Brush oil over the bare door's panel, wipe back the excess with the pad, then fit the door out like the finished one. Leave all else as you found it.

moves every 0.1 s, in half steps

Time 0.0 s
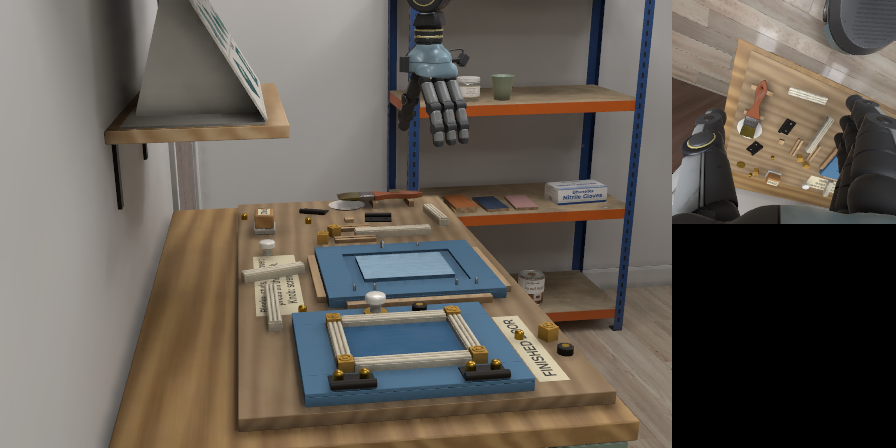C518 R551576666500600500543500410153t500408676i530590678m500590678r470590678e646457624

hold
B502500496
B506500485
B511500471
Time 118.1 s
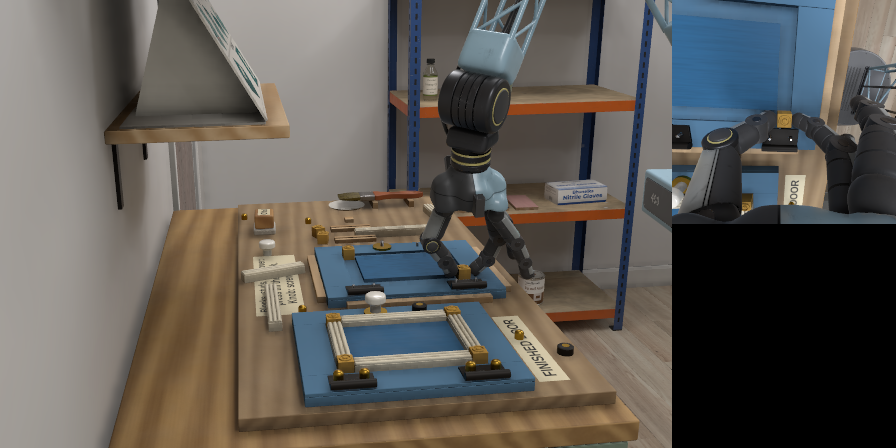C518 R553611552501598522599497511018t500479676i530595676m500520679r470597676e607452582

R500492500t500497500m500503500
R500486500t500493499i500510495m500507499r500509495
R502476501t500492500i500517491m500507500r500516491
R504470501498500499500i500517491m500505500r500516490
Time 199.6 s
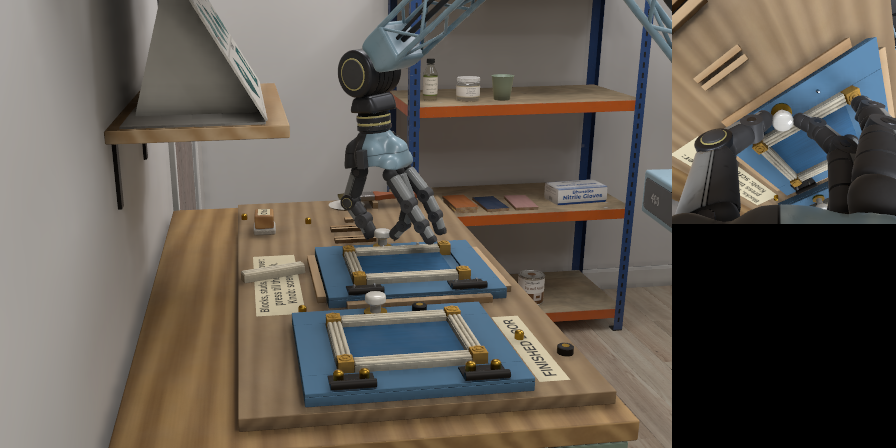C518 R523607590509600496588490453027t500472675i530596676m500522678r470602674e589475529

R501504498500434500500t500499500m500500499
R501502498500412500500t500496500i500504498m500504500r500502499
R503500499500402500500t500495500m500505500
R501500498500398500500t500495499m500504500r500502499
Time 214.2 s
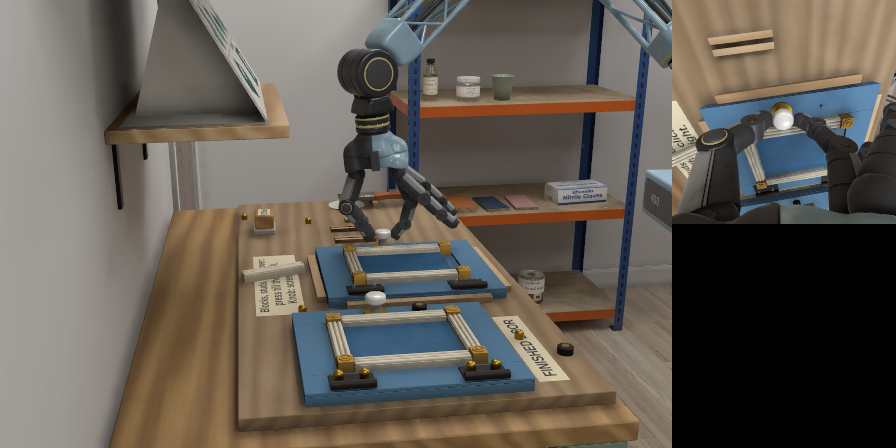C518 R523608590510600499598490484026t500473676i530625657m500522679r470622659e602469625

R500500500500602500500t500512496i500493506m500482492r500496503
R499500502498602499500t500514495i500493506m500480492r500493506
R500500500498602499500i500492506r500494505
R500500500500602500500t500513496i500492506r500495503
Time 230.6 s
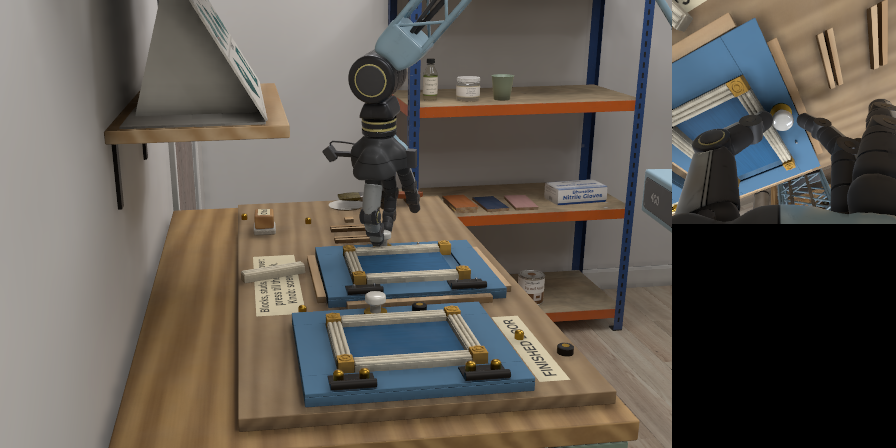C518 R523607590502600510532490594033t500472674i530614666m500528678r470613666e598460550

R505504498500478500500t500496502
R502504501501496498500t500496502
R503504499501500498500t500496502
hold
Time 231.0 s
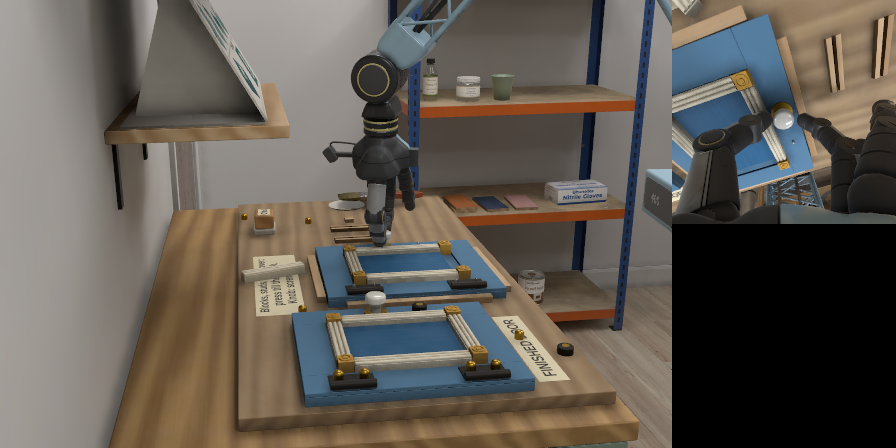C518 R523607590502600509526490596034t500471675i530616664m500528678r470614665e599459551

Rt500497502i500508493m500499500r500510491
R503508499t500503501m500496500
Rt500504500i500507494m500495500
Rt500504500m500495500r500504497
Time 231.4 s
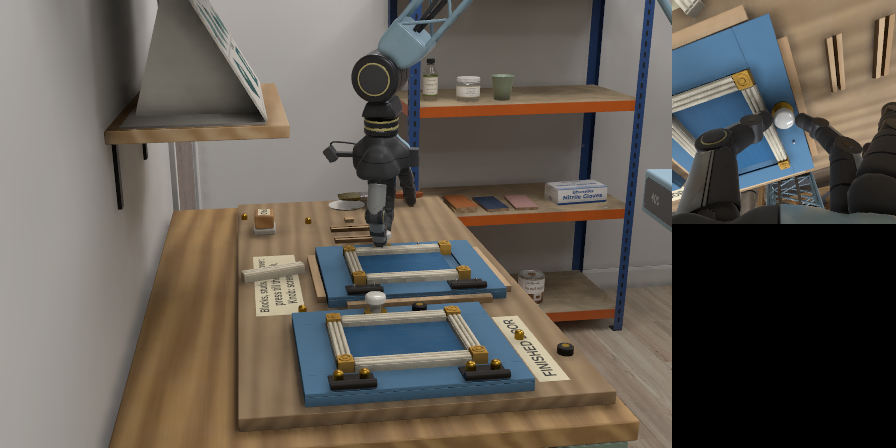C518 R523607590502600509526491596029t500473676i530624657m500525678r470624657e599459552

Rt500505500m500495500
R501508503501514498500m500499500
R501508503501532498500t500504500m500501500
R501508503503546499500t500511496i500497502m500480492r500498502
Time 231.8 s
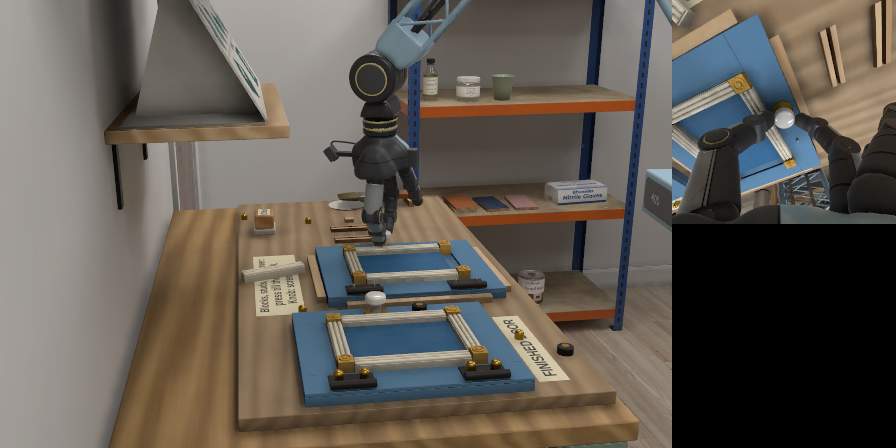C518 R523607590504600508540491591025t500476675i530625657m500524678r470625657e598459551

R501508503503554499500t500526488i500494505m500456477r500495504
R499508504503558499500t500539478i500493506m500441458r500492507
R499508504503560499500t500539478i500492506r500493506
R500508504503560499500t500539478i500492506m500442459r500492506
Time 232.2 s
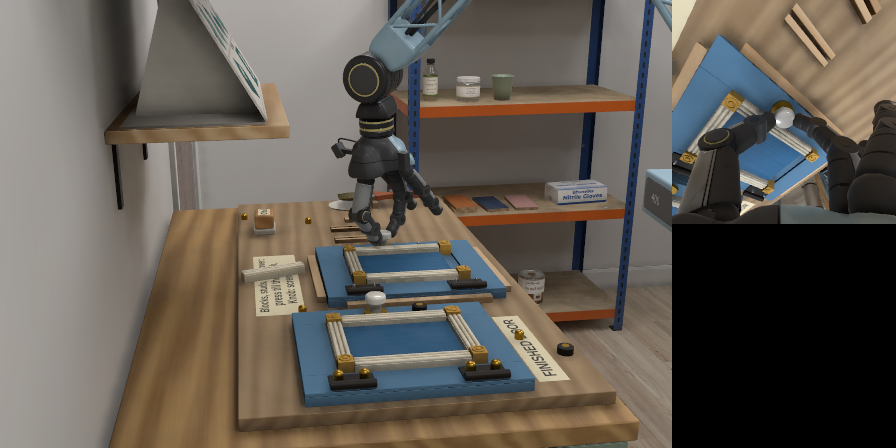C518 R523607590507600506573491567020t500478674i530616664m500521677r470618663e596462545

R500508504501560498500i500492506r500492506
R500508504501560498500i500492505r500493505
R502506505503560499500i500492505r500492505
R502506505503560499500i500492505
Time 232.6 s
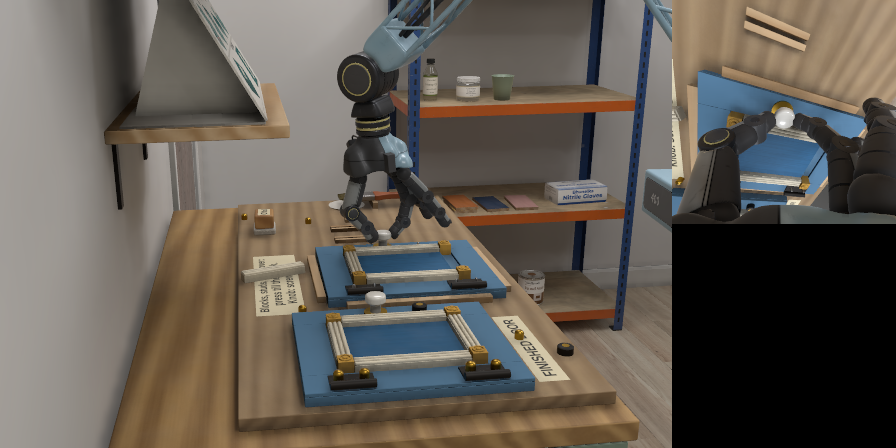C518 R523607590509600503595490531020t500478674i530607670m500521677r470608670e593466541

R502508505501560498500i500492505r500494503
R503508503500560500500i500492505r500494503
R505506504500560500500i500494503r500494503
R505508504501562498500r500494503
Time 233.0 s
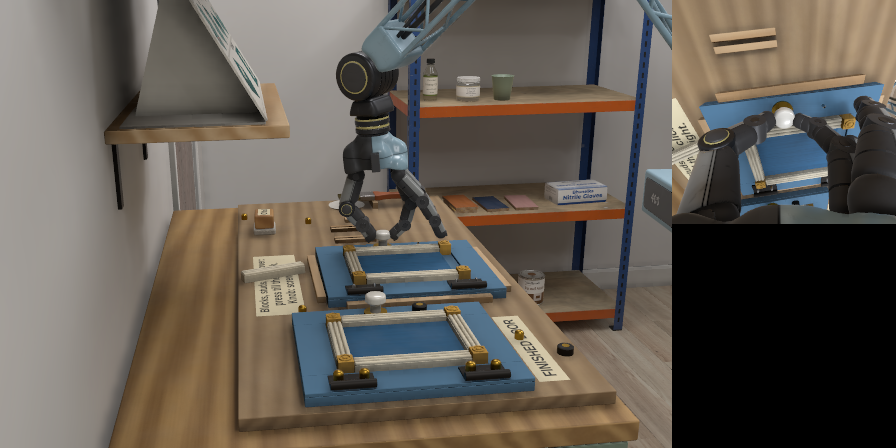C518 R523607590509600499599491490020t500478674i530598675m500521677r470601674e592468538

R505508504501560498500r500494503
R506506502501546498500i500498501r500495502
R506508502499530497500
R506508502499522497500
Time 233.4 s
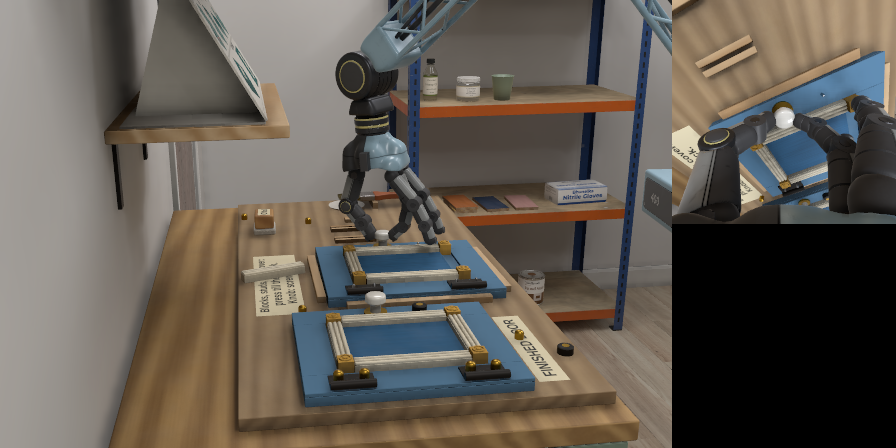C518 R522607590509600496593490464020t500478674i530596676m500521677r470595676e590471535

R500500500500496500500
hold
hold
hold
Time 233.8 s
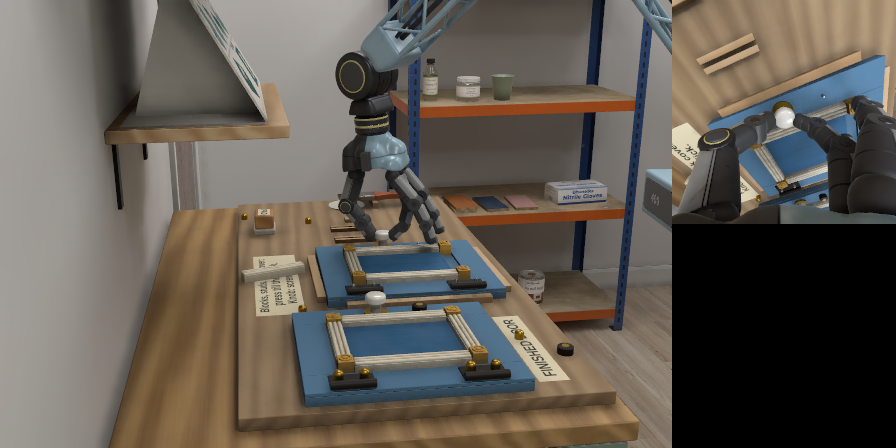C518 R522607590509600497594491469020t500478674i530596676m500521677r470595676e590470536

hold
R502498501t500524489i500499500m500460479
Rt500504499i500499500m500492498
Rt500499500i500501500m500500501
Ri500501500m500501500
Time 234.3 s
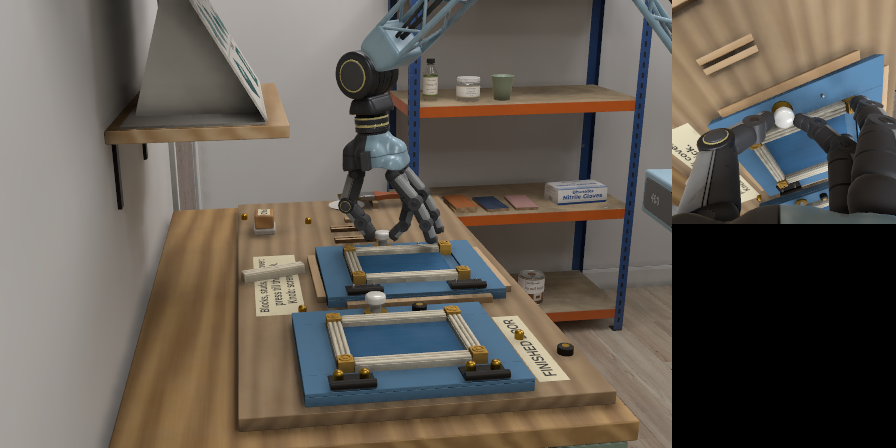C518 R523607590509600497594491468024t500476675i530595676m500522678r470595676e591470535

Rt500500499
R500498500m500500499
R500492500t500497499m500503499
R500486500t500493501i500513493m500507500r500514493
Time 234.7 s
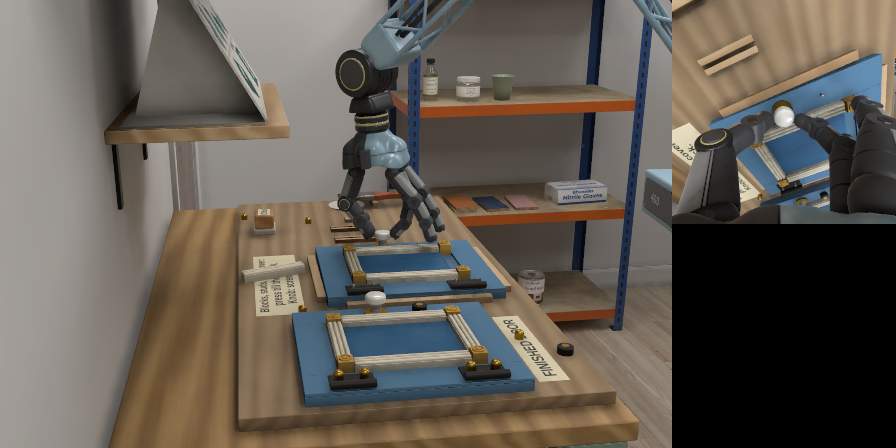C518 R523606590509600497594491467028t500474674i530596676m500525677r470595676e591470535

R500484500500498500500t500491501i500517490m500507500r500517491
R496484499499494502500t500495501i500516490r500517490
R489478496499484504500t500498501i500514490m500502500r500516489
R480472491500470506500i500513490r500513490
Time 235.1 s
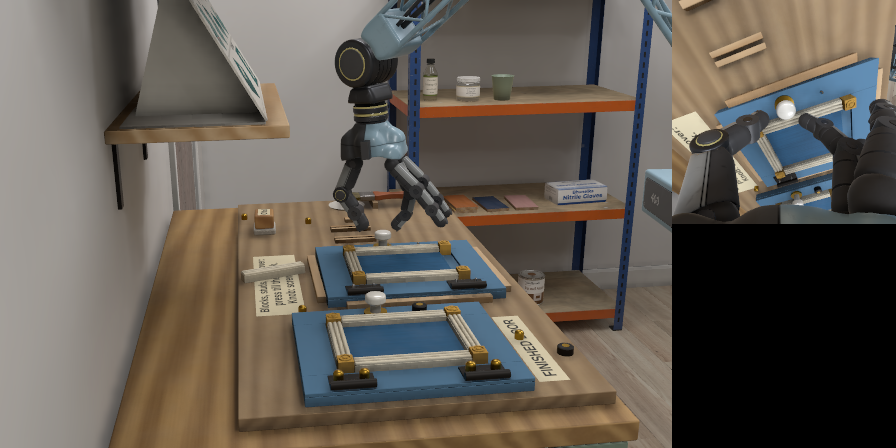C518 R521602589507600497597492476040t500468675i530616664m500531678r470617663e593468536

R468470484498454510500i500510492r500510492
R456470480498438512500i500506495
R448476479499428515500
R445484475498424516500r500501499
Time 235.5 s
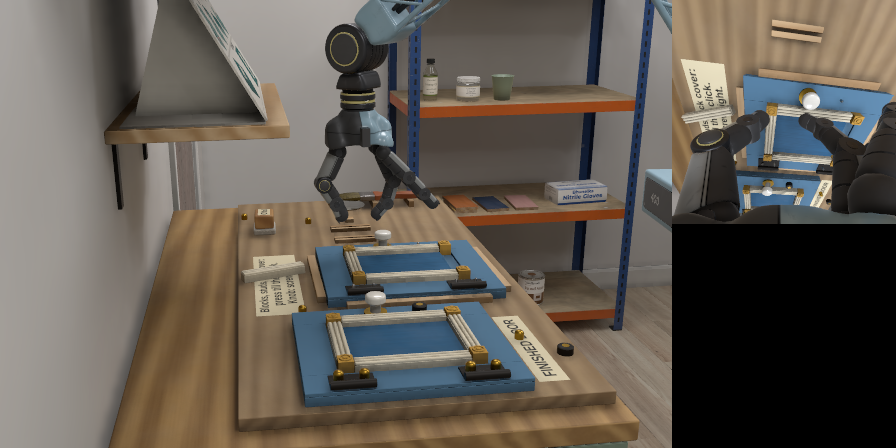C518 R511596585499600498597501524040t500468676i530624657m500531678r470624657e596463541

R446490474500422517500i500501499
R446496474502422518500
R446500474504424518500
R447506476506424519500
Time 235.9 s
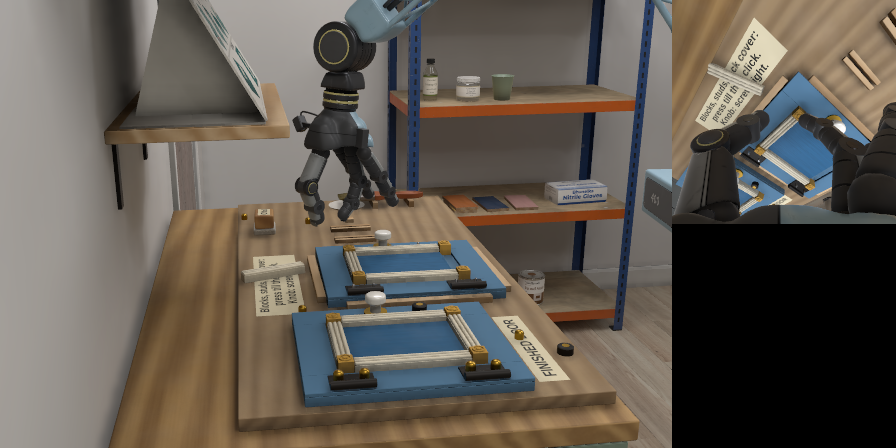C518 R499595579489599497566510574040t500468676i530625657m500531678r470624657e596462548

R445512475508424518500
R445518475510424519500
R446524474512424519500
R447528476514424520500
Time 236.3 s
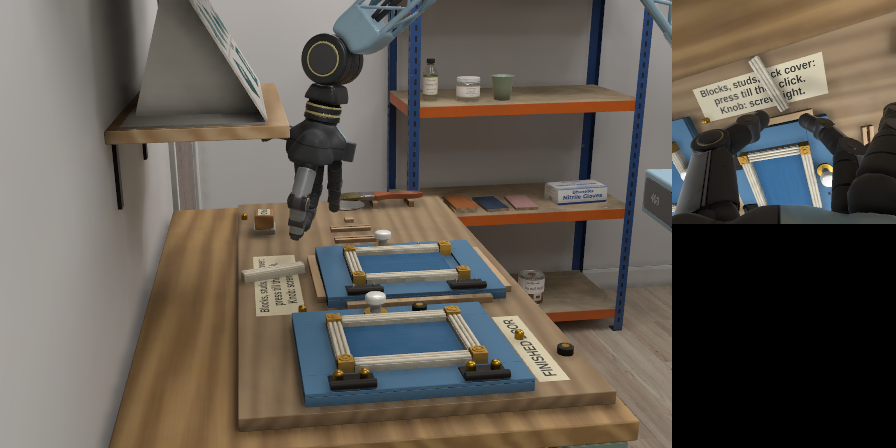C518 R486600574478597496512507599040t500468676i530625657m500531678r470624657e592463554

R451532478516428519500
R454536479515436516500
R464534482512450515500
R476530491508464512500
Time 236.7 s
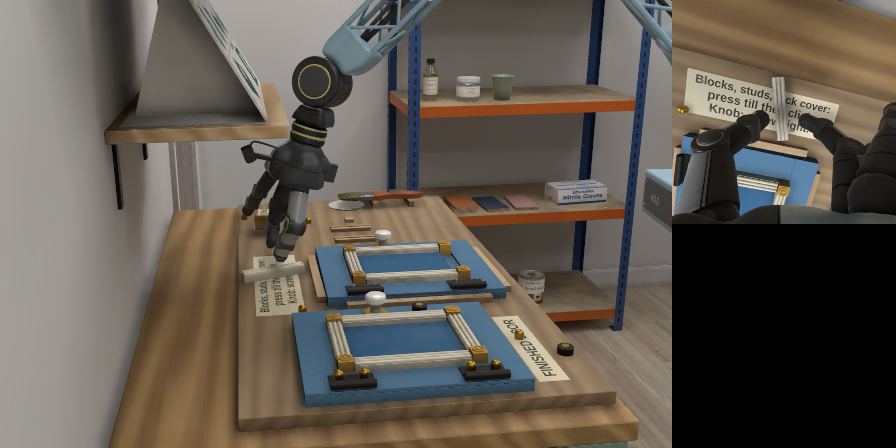C518 R477607569470595494468495595040t500468676i530625657m500531678r470624657e587467560

R489520496504480506500
R497512497501494503500
hold
hold
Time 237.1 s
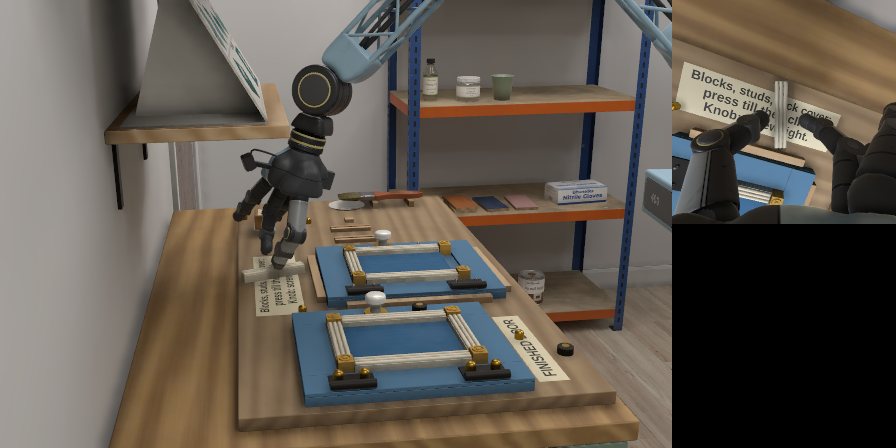C518 R476609569468595494463493593040t500468676i530625657m500531678r470624657e585469562

R501500503500500500500
hold
Rt500502500m500499500
R501504498t500501500
R499508497500498500500t500507498i500497503m500489497r500497502
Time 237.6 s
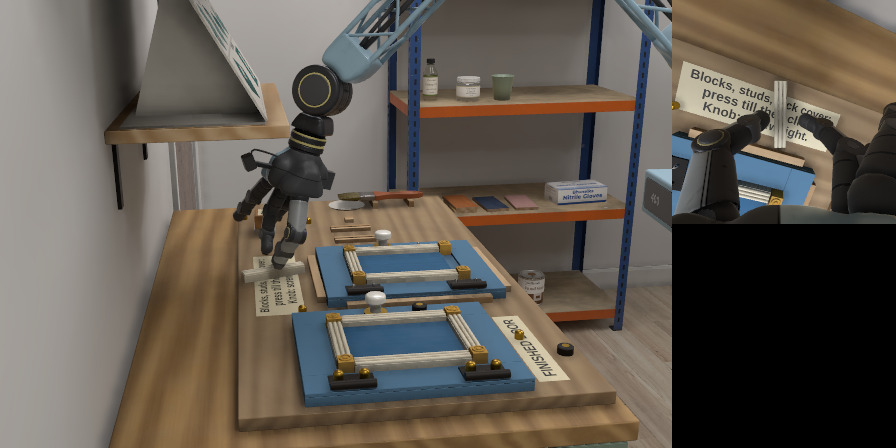C518 R476609569468595494463493593038t500469676i530625657m500530678r470624657e585469562

R500516496t500501500i500499500m500499500r500500499
R499522497t500502500m500497500r500501499
R499522497t500510497i500498502m500487496r500497503
R500518500t500499501i500505496m500501501r500501499
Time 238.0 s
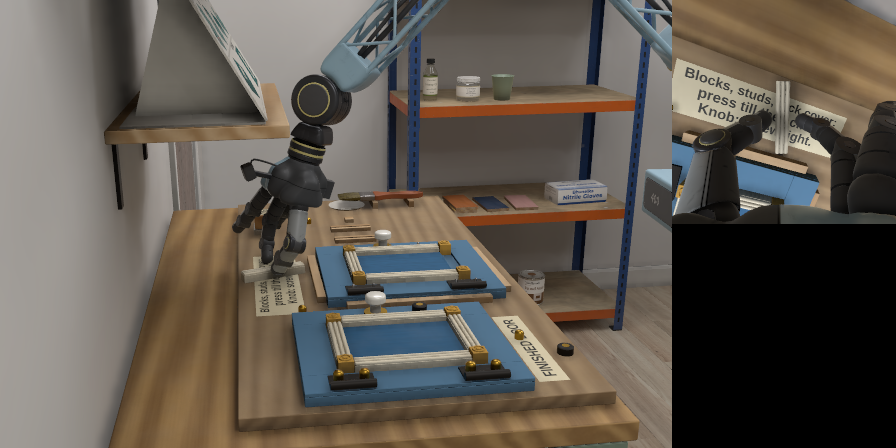C518 R475613568469595494462493592028t500472675i530620661m500524676r470624657e583471562

R500512500t500498501i500505496
R501508498
Rr500502499
Rt500496501
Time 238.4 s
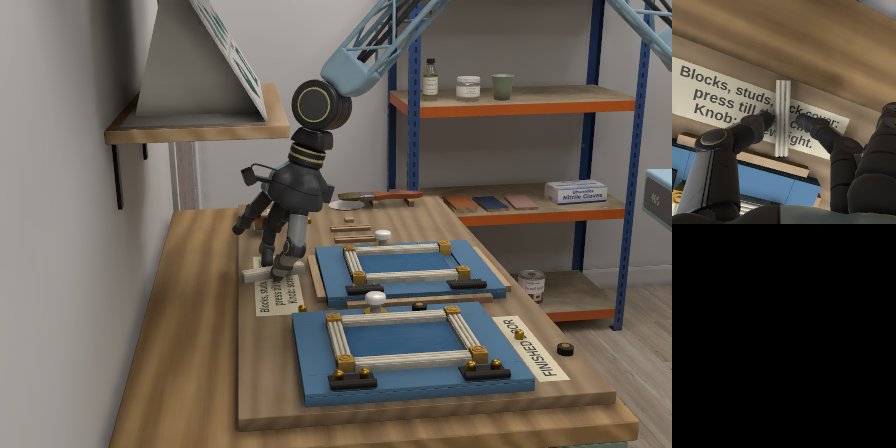C518 R475615568468595494462493592030t500474675i530624657m500527678r470625656e582471563

Rt500495501
hold
R501502498t500498501m500499500
R501500498t500502501m500495500
R501498498t500503501
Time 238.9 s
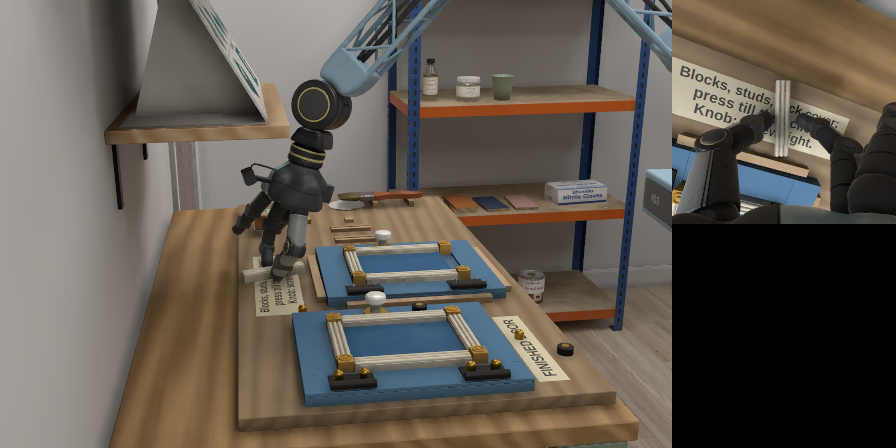C518 R475615568469595494462493592029t500474675i530625657m500526678r470625657e582471563

R501498498t500503501m500495500
Rt500504500m500495500
Rt500505500m500495500
Rt500505500m500495500
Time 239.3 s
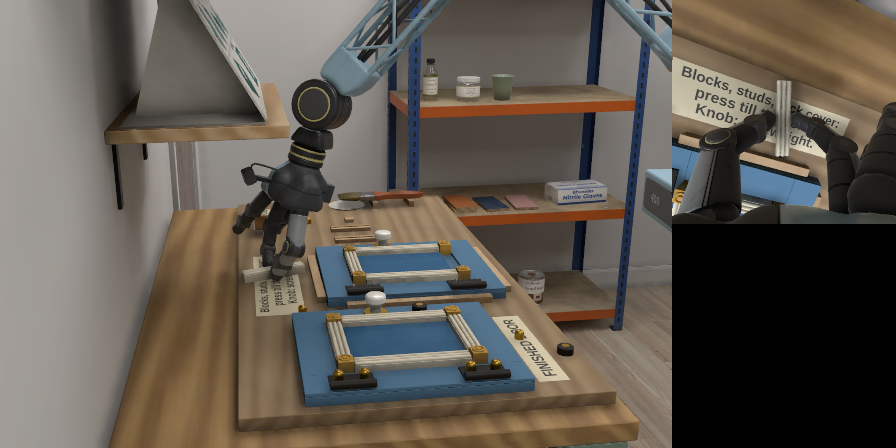C518 R475614568469595494462493592019t500477676i530625657m500520678r470625657e582471562

Rt500501500m500495500
Rt500502499i500499501m500496498r500499501
Rt500503498i500495504m500494497r500495504
Ri500493506r500493506
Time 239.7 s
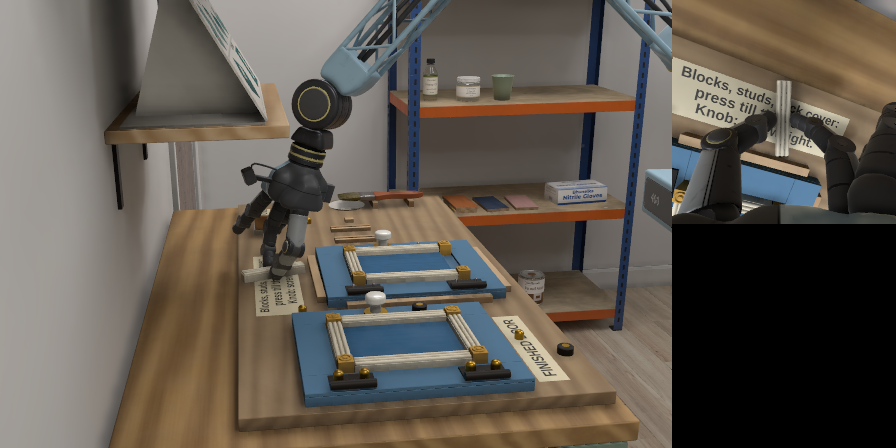C518 R475614568469595494462493592017t500478676i530623658m500518678r470623658e582471562

Rt500505498i500493506m500494498r500493506
R500498500t500505499i500492506r500492506
R500496500
R500492500
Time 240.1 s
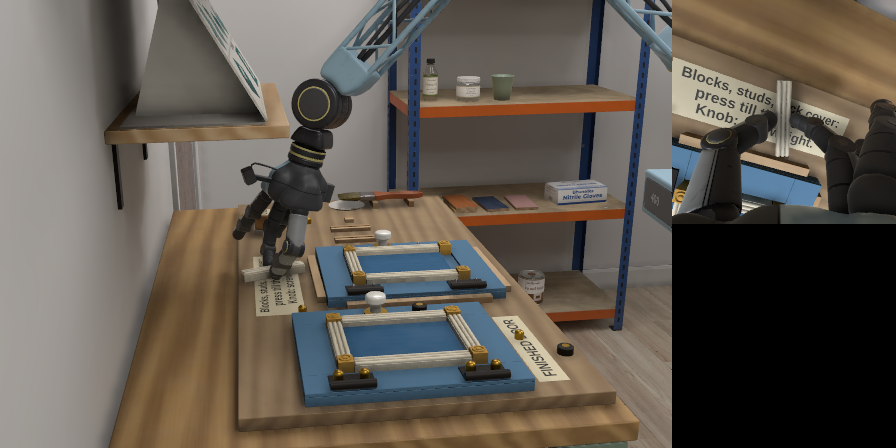C518 R475614568469595494462493592016t500479676i530614666m500518678r470614666e582471562

R504482500500498500500i500495503r500496503
R511474500500494500500i500495503r500495503
R529464502500486500500i500495503
R548458503500478500500i500496503r500498501
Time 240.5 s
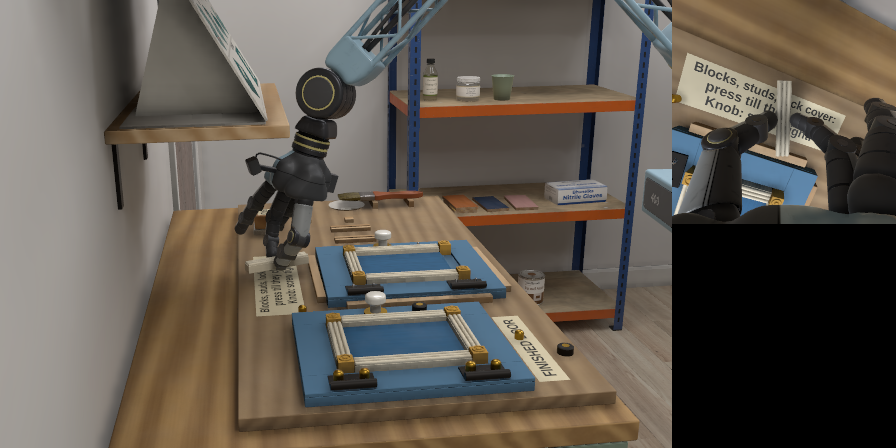C518 R478609568469595492457493590016t500479676i530608669m500518678r470608669e586467564

R573458505500466500500r500497501
R590464503498456499500
R602472506498450499500
R609478504498446499500i500501499
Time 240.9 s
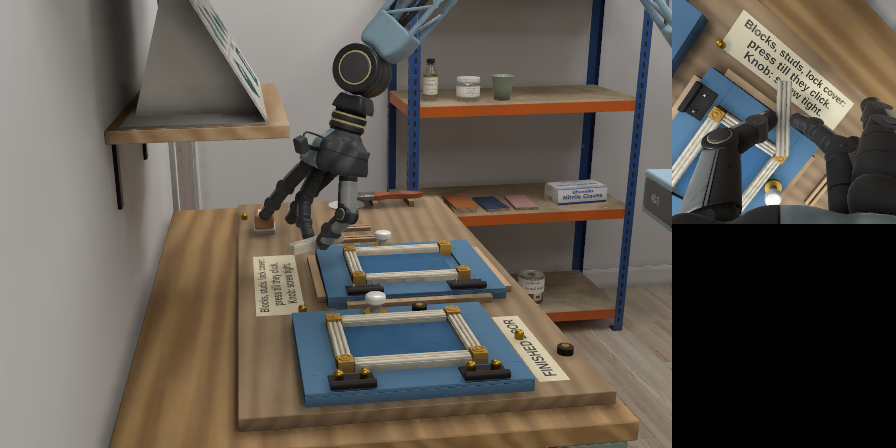C518 R497601569472595483432493573016t500479676i530606671m500518678r470605671e600456576

R614484504499444497500
R614488504499444497500
R613494505499444497500i500499500
R614500504499444497500
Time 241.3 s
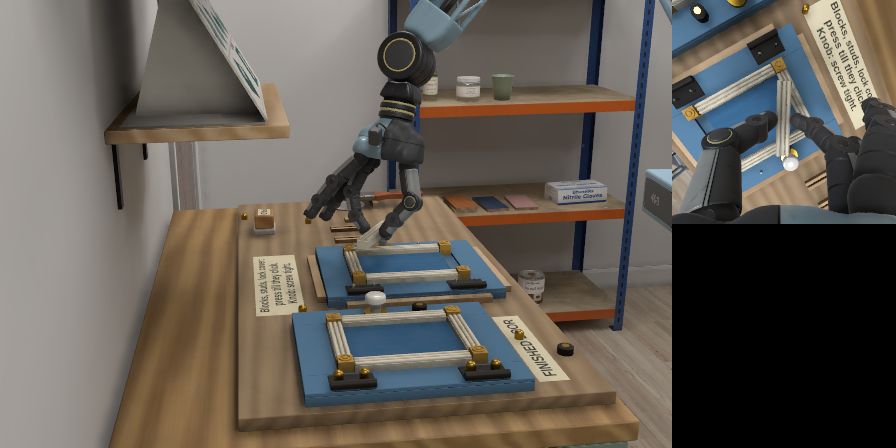C518 R522599569481595474408492539016t500479676i530606670m500518678r470605671e614448587

R612508503499446497500
R606514503499448497500
R590518503499456497500
R571520503499466497500
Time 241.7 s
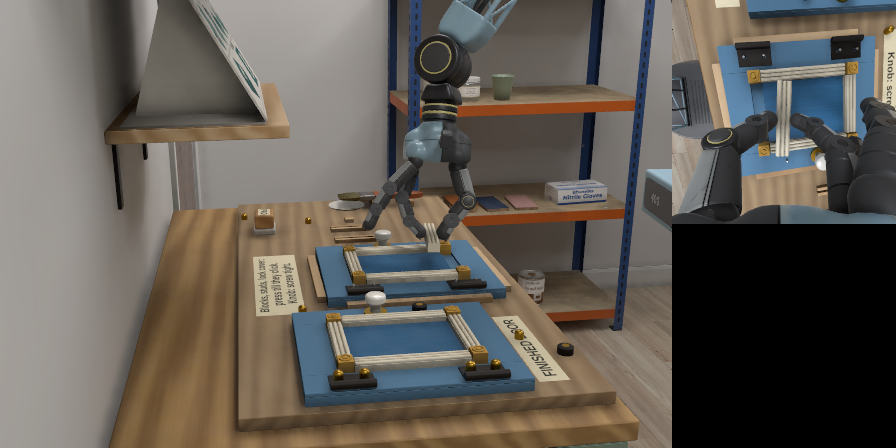C518 R545601569492595469400493502016t500479676i530605671m500518678r470605671e622445592

R546518502499476497500
R525514501501486498500
R510510502
hold
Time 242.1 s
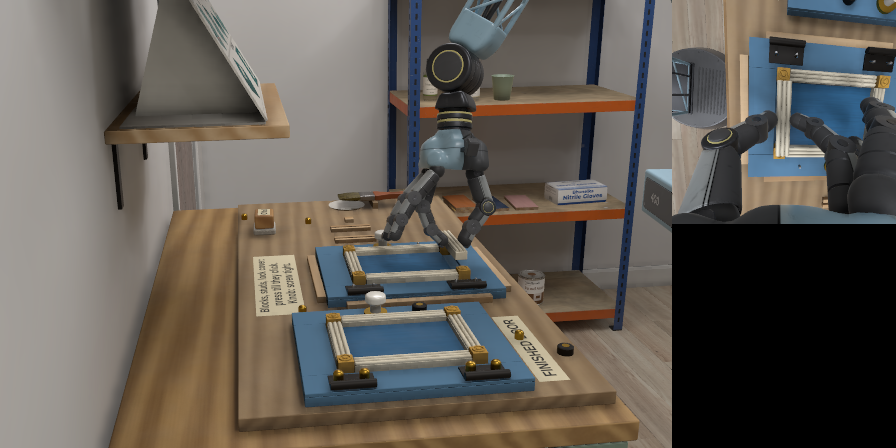C518 R551604569497595468401493490016t500479676i530605671m500518678r470605671e622445594

hold
R500500500
hold
hold
R502500501502502501500
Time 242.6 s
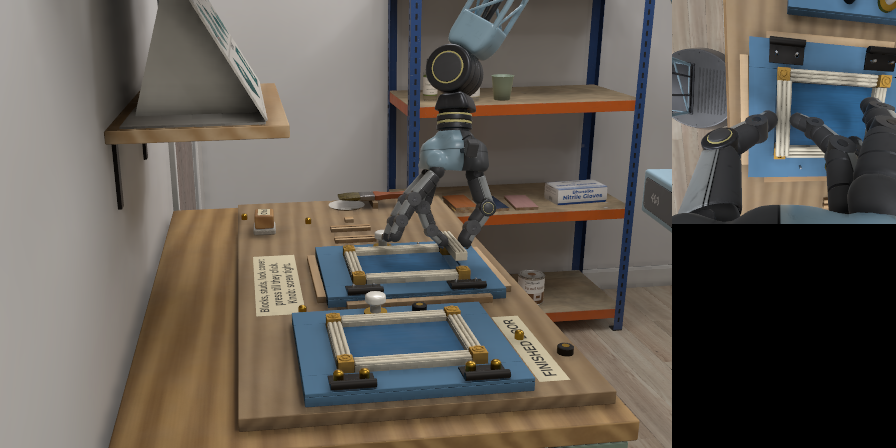C518 R551604570497595468401493491016t500479676i530605671m500518678r470605671e622446594

R504500500506502500500
R505504498508502501500
R501510496508500501500
R500510494506500500500
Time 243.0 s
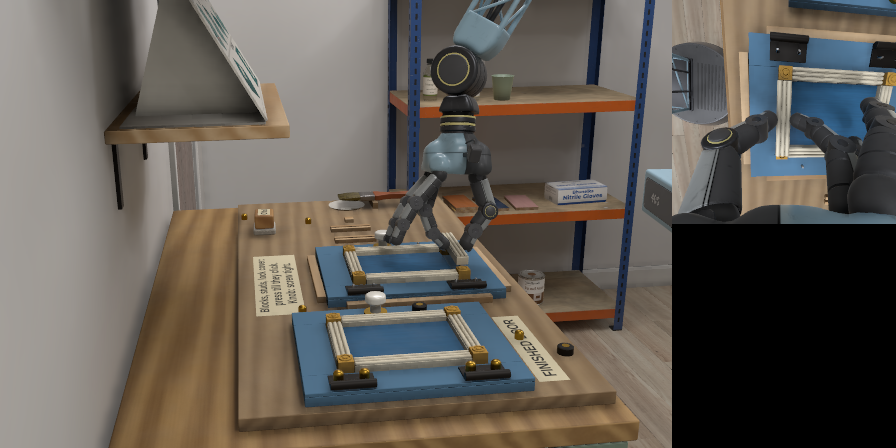C518 R552606569496596474401493491016t500479676i530605671m500518678r470605671e622445591

R501508492502500501500
R502506494496500500500
R502508501490500498500
R500512504488500498500
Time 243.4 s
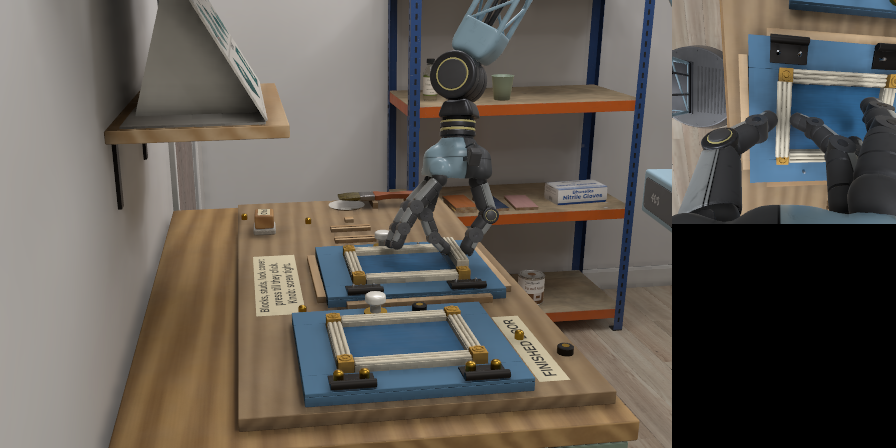C518 R552608568497595470401494492016t500479676i530605671m500518678r470605671e621446593

R498514506487500500500
R499512504
R499510502
R496504499
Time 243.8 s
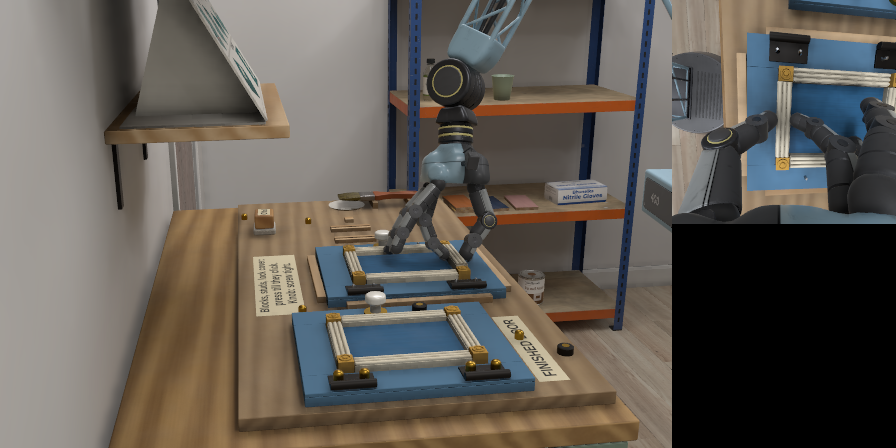C518 R552610569497594466401493492016t500479676i530605671m500518678r470605671e618448598

R496502500
R496502500
R498502499
R500504500
hold
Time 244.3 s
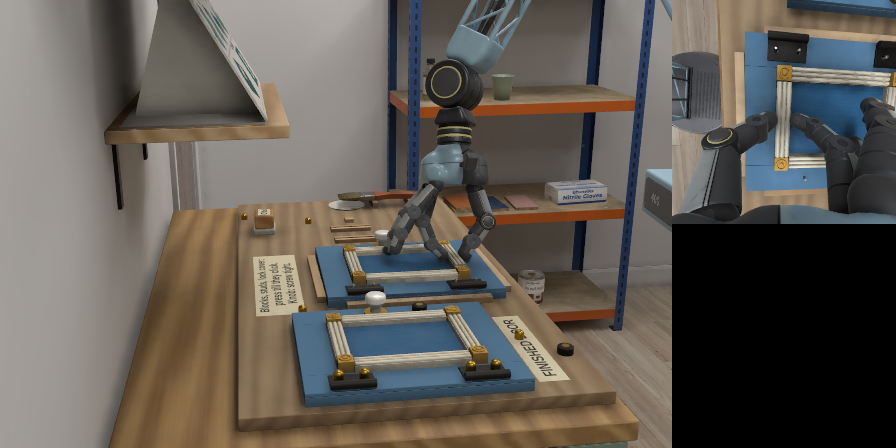C518 R552610569497594466401493492016t500479676i530605671m500518678r470605671e617449598

hold
Rt500503499m500495499
R500502500t500501500m500498500
Rt500499500m500500499
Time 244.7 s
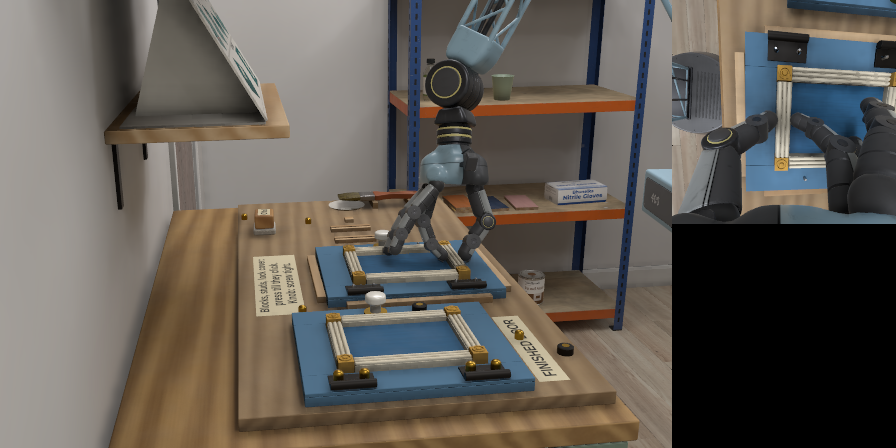C518 R552610569497594466401494492017t500479676i530605671m500519679r470605671e617449598

Rm500500499
Rt500498500m500501499
R500500500t500498500m500501500
R500494500t500496500m500503500
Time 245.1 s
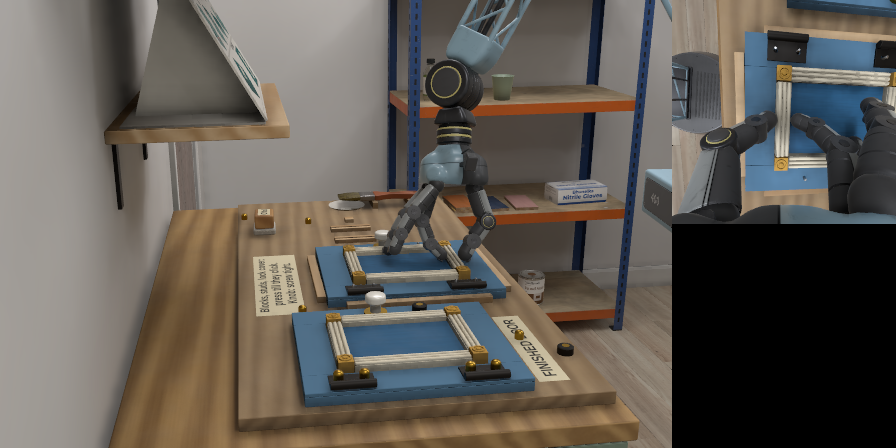C518 R552610569497594466401493492019t500478675i530605671m500520678r470605671e617449598

R500486500t500492500i500506496m500506500r500506496
R502482494500496500500t500494500i500512492m500506500r500511493
R503480486500488500500i500515490r500515490
R506474466500472500500i500513491r500513491
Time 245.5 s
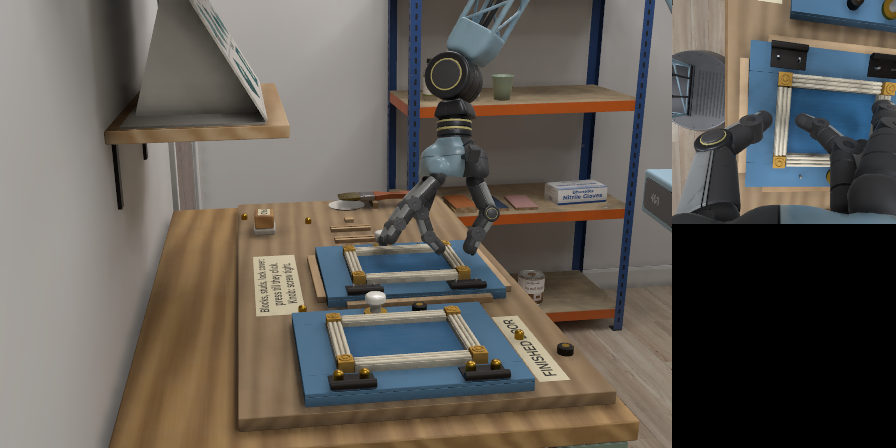C518 R552606567499594465401493485031t500472675i530618662m500526678r470617663e620447596

R510472448500460500500i500508494
R510478448500462500500i500504497r500505496
R506488462500470500500
R503496480500484500500i500501499
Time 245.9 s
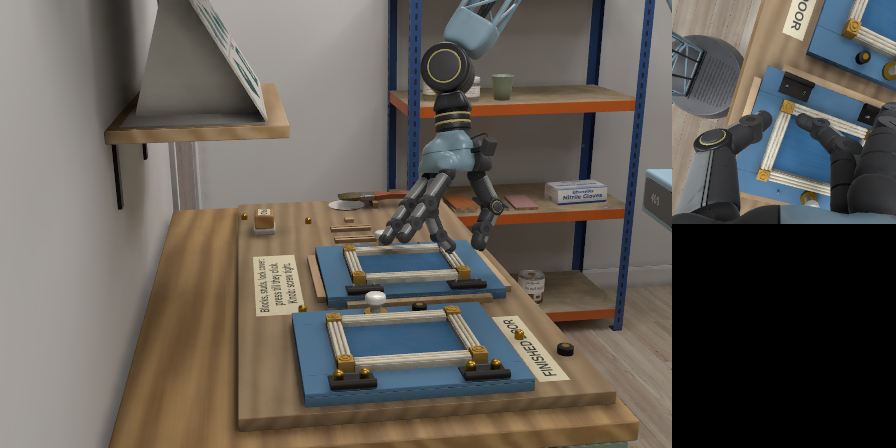C518 R554602557507594467408493461032t500472675i530623659m500526678r470624658e620446592

Ri500502498r500501499
hold
R500500500498500499500
R500500500
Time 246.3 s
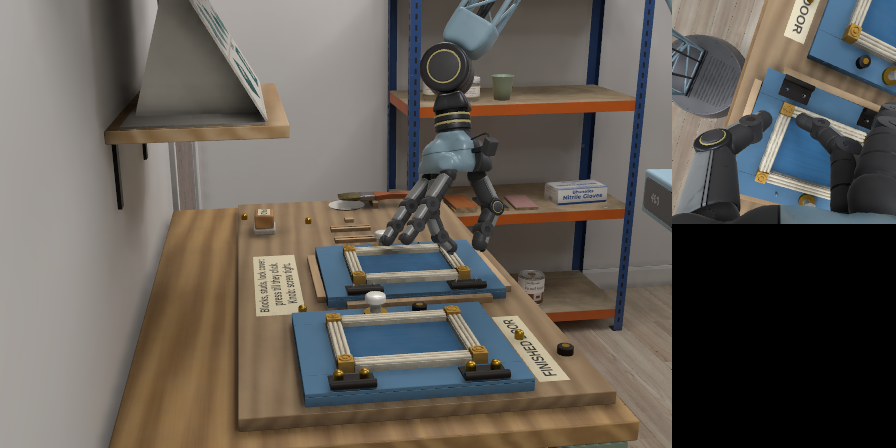C518 R554602557508594466409493460032t500472675i530623659m500526678r470624657e619446592

hold
Rt500499501
Rt500490504m500509503
Rt500470507m500530506
Rt500450503m500551503
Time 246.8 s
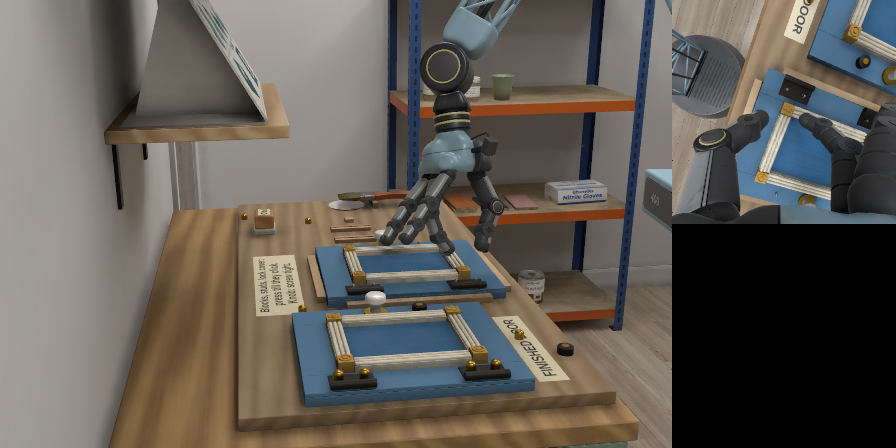C518 R554602557508594466409493460051t500462679i530623659m500536681r470625657e619447592

Rt500447497m500553497
Rt500461494m500537494
Rt500477494
hold
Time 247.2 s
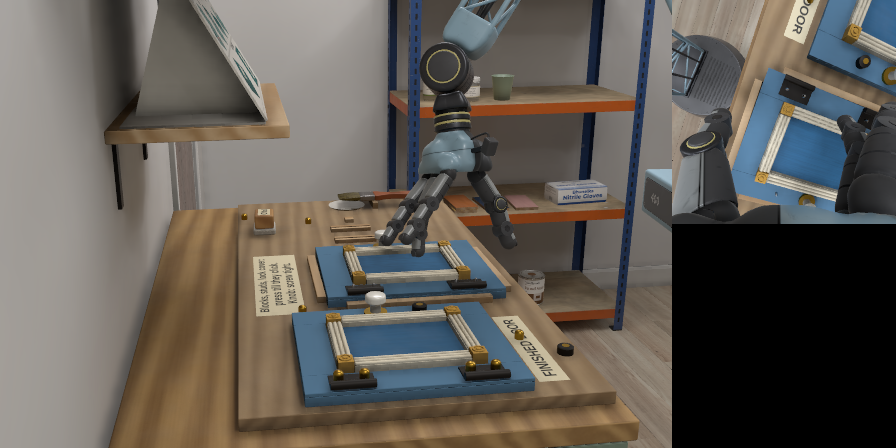C518 R554602557508594466409493460153t500412677i530623659m500589679r470625657e619447592

hold
R501498496502496501500t500500499i500502498m500499500
R501498492501492503500t500504500m500495500
R502498488501492503500t500508500m500491500
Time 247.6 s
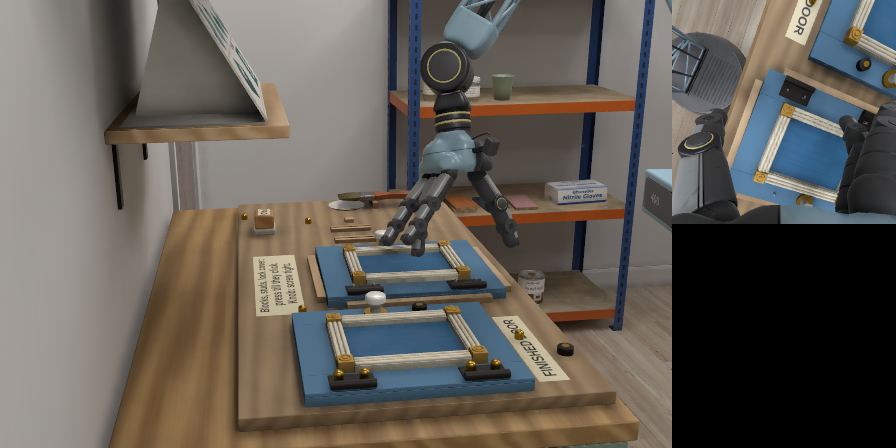C518 R554602556508594467410493457153t500410676i530622659m500588678r470625657e619446592

R502498488501492503500t500509500m500490500
R503496486501490503500t500510499m500490499
R504496482502488505500t500509499m500490499
R506498479504484506500t500507500m500490500
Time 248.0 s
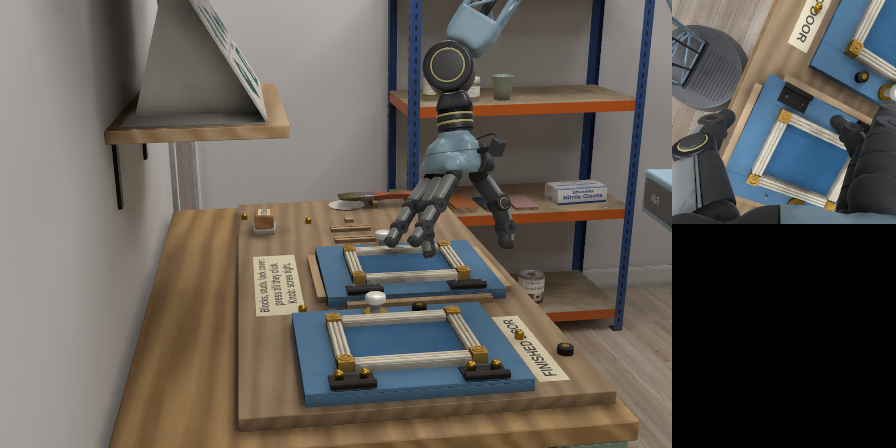C518 R555601553508595469413491451130t500422676i530622660m500574678r470625657e620446590

R506498472504480506500t500506500m500489500
R505498470504478508500t500506500m500489500
R507496470504478508500t500507499m500488500
R508496467504476508500t500508499m500489500
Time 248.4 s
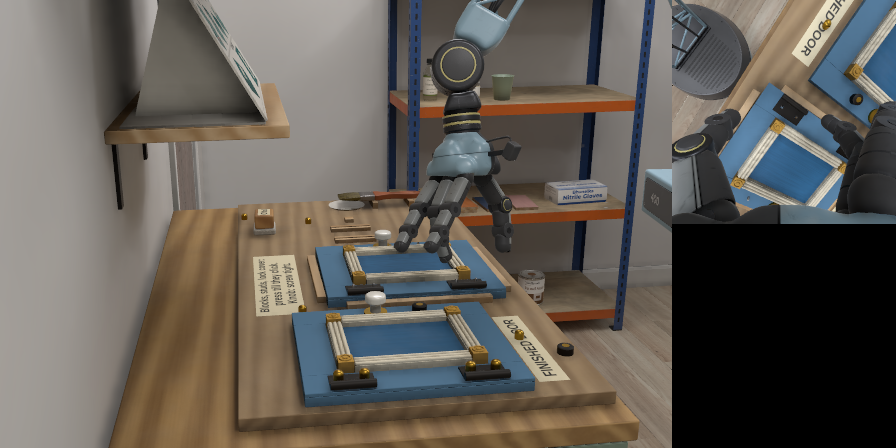C518 R556601547508596473423488437110t500429676i530622660m500561678r470625657e621445587

R508498462504474508500t500508499m500489500
R508500460504472508500t500509500m500489500
R510500461504470508500t500509500m500488495
R510500461503470510500t500510500m500488489
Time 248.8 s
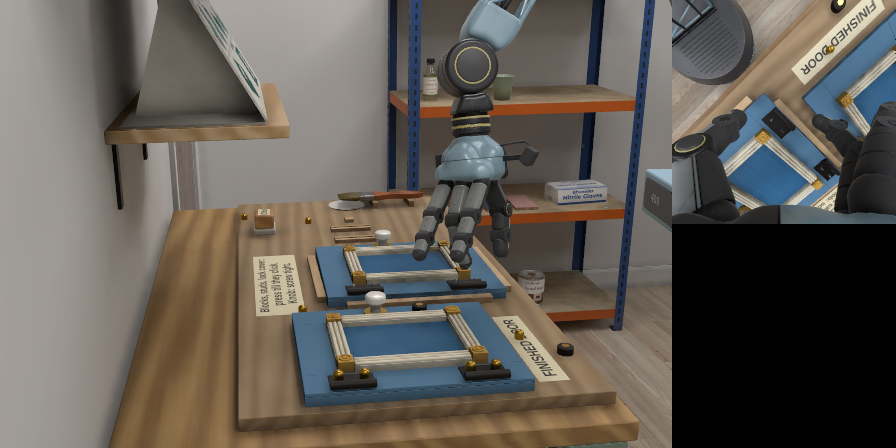C518 R558601538507597477439486422087t500438676i530622660m500547677r470625657e621445583

R509502459503472510500t500510500m500488485
R509502459504472508500t500509500m500490487
R509504459506470507500t500509498m500491492
R508506460506470507500t500510493m500490497
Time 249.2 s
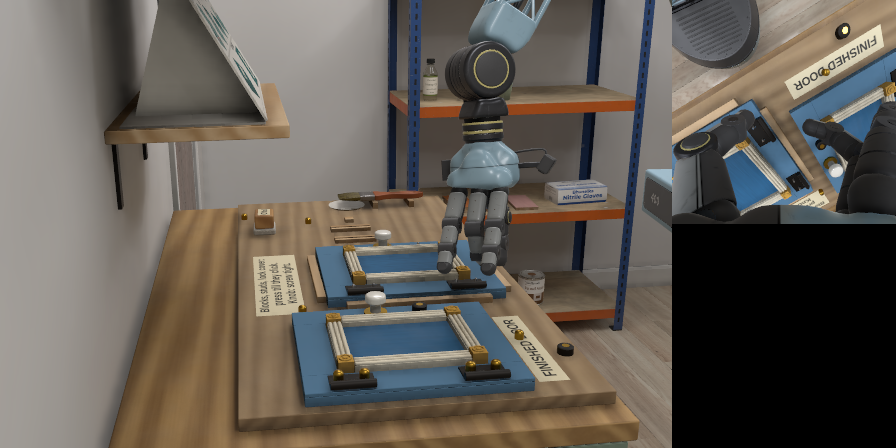C518 R560601530506598482459486410061t500448675i530622660m500533661r470625657e620445578

R511506459504470508500t500511488m500497499
R510506461504470508500t500511485m500496500
R508508460504470506500t500510488m500498500
R509510459505472504500t500510493
